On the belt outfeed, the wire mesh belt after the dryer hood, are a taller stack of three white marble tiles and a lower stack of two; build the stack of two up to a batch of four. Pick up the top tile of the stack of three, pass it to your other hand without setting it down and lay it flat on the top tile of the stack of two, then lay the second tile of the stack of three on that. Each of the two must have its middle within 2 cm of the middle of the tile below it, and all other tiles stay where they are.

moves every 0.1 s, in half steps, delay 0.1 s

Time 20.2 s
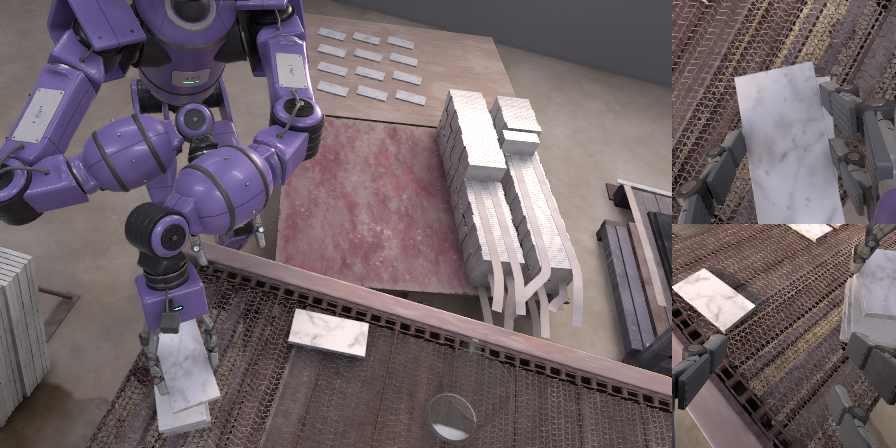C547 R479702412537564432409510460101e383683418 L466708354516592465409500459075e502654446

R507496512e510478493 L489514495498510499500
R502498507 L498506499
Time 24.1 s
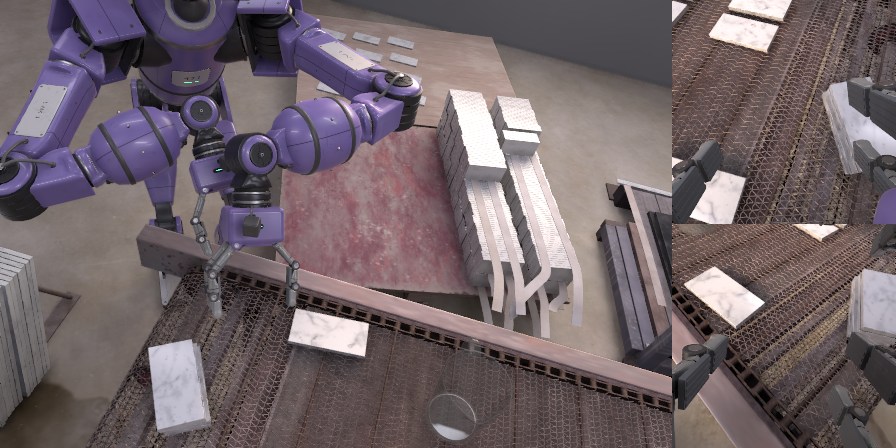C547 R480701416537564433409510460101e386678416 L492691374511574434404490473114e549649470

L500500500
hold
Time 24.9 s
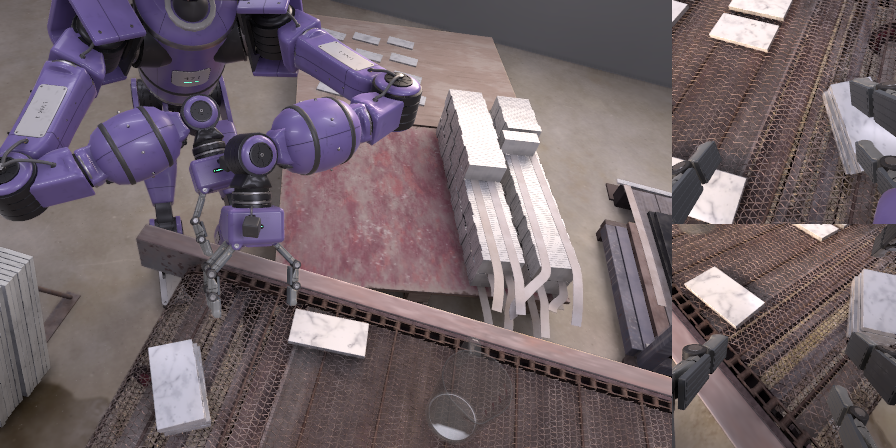C547 R480701416537564433409510460101e386678416 L492691374511575434404490473117e549649470

done
